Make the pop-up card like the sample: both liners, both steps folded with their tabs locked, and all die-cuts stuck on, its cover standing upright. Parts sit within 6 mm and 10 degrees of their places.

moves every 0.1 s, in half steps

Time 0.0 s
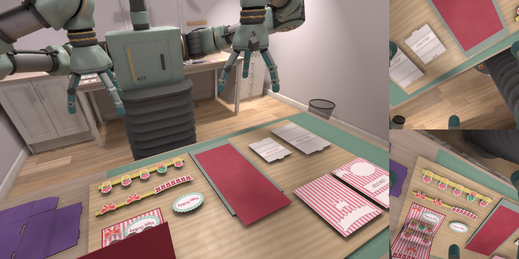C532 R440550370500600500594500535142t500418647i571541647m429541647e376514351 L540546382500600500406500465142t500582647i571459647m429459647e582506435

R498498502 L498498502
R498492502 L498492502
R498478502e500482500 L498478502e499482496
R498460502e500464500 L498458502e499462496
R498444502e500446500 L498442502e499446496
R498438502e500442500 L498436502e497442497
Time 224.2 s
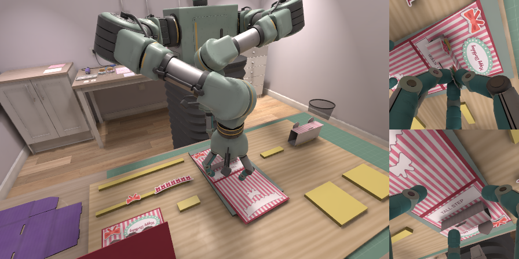C532 R524596350501598521426487566076t500454647i540523647m460523646e464510365 L518587375506599486452515586004t500510647i509495646m492495646e573508417

L505534505
Li501500500
L503502503
hold
hold
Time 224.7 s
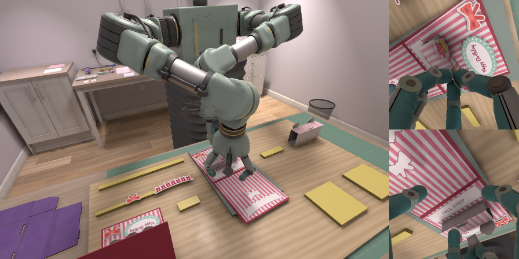C532 R524596350501598521426486566076t500454647i540523647m460523646e464510365 L519592375508599485455517587004t500510647i509494646m492495646e573512417

R497518507 L500512502
R496536509 L500528500
R493544514 L502540498
R493532516 L505538495500498498500
R495514515 L506524492
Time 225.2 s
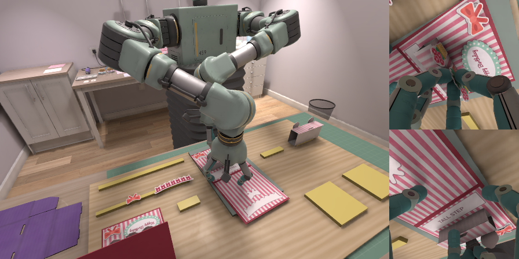C532 R523603351501598521426486566076t500454647i540523647m460523646e464514364 L519598375508599485454517587004t500510647i509494646m492495646e572516417

R496504511 L508510492
L507500494493500495500
L505498497486500493500
L502498500481500490500
L502498500481500490500
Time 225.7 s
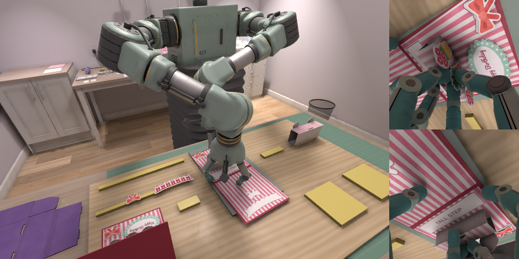C532 R522604352501598521426486566076t500454647i540523647m460523646e463515364 L520599373512597479455524586004t500510647i509494646m492495646e571516417

L502498500484500491500i500501500
L502498500486500493500
hold
Rm499502501
hold
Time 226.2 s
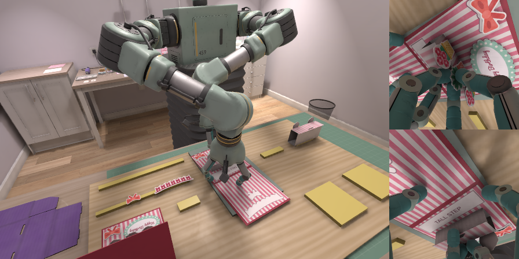C532 R523604352501598521426486566075t500454647i540523647m461521646e464515364 L520599372516594470456534583005t500510647i509495646m492495646e569515417

Rm498503501
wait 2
R500498502m498504500 Lt500501499i501499500m498500500
R502498500 Lt500504500i504498501m496498501
R503498497m497504500 Lt500506500i505497500m494497501
R505496495m498504500 Lt500505500m494497501
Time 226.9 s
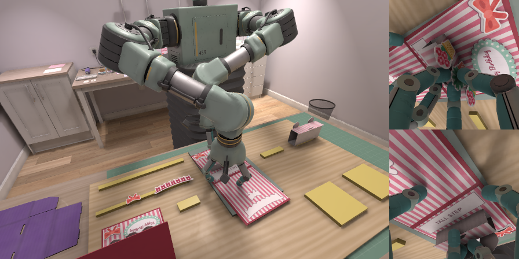C532 R523604352501598521426486566076t500454647i540523647m460524647e464515364 L520600372516594470456534583011t500514647i512493647m489493646e569515417

R505496495498500498500
R505494495m499501500 L499496506
R503492497 L499482506
R503486497m500499500 L497464507
R504472499 L494448512
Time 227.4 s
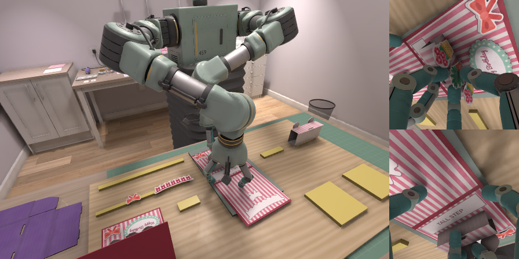C532 R524603350501598521426487566077t500454647i540523647m459526647e465515364 L520597372516594470456534583018t500517646i514492646m485492647e569513417

R502458500m501498500 L491444523
R500448502 L487448532
R500448502m501498500 L484456537
R501464504 L486472530
hold
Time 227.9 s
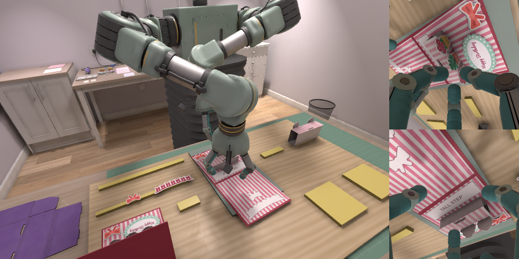C532 R524594350502598520426488566076t500454647i540523647m459523647e463509365 L517587378516594470456534583018t500517646i514492646m485492647e569505417

hold
hold
R486490509498502502500t500504498i497498498m504498498 L503498520509500504500t500504500i504498500m496498500
R466482520498506500500t500509493i490494489m511494489 L503498540520500508500t500513500i512493500m489493500
R432476536494510501500t500512488i489494487m510494488 L506498570536500512500t500520500i518490500m482490500
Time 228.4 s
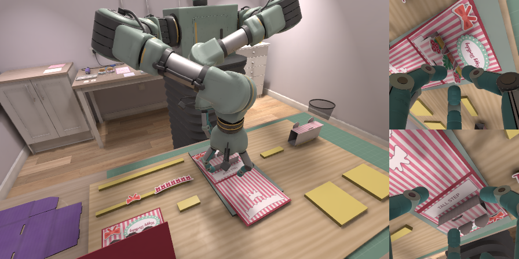C532 R522593351501598520427487567065t500459644i535520643m465520643e461508365 L517587381514596475455529585027t500522646i518489646m481489647e571505417

R404478549492514502500t500511489i490494490m510494490 L506504591545500516500t500525500i522487500m478487500e550532505
R381482556490518502500t500508496i500500501m500500501 L508522590545498516500t500526500i524486500m477486500
R371486554490520502500t500503501i494497500m506497499 L507544576538498516500t500526500i524486500m476486500
R366492533490522502500t500496503i498499498m502499498 L504554546525498509500t500522500i521488500m479488500
R364500505490522502500t500497497i499499496m501499496 L503550522m487493499
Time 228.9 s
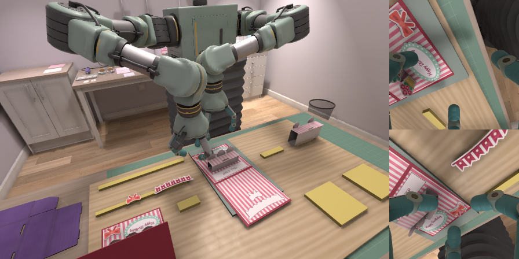C532 R497590361502599513436492577043t500469637i525515635m475515635e433504371 L519594398504600504453498588106t500562647i553470647m447469648e580514418

R369508466489522505500t500501496i499499498m500500498 L502532508504500501500
R376514440489522505500t500504497m501499499e413528542
R386516422489520505500t500501500i497498499m504498499e432538536
R389520417491520504500t500505498i491495495m510494495
R393520418491520504500t500503499i499499499m501499499
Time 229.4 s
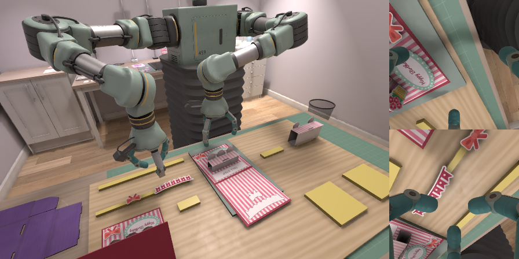C532 R469593348501600505450497587036t500471633i522513631m478512631e413510381 L519598399504600506453496588119t500568647i559466647m442466647e580518418

R403520426490518502500t500501500i503501501m497502501 L500496502
R431530448492512502500
R463538474
R488530492i501501501
hold
